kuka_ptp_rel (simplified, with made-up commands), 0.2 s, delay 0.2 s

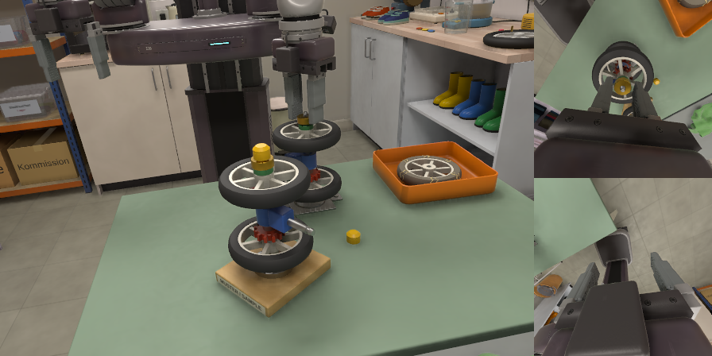R joints -7 0 31 116 0 34 7, 349 -156 261, 0 0 -100, 0 -100 0, 94. L joints 13 24 22 112 0 21 -52, 390 267 177, 1 0 -100, 62 78 0, 36. Torso joints 788. Camera 1057 308 394, -88 -16 -45, -13 99 -9

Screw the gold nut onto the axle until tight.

L: PTP_REL {A1 0.29, A2 -0.16, A3 0.26, A4 -0.14, A5 0.98, A6 0.05, A7 21.44}
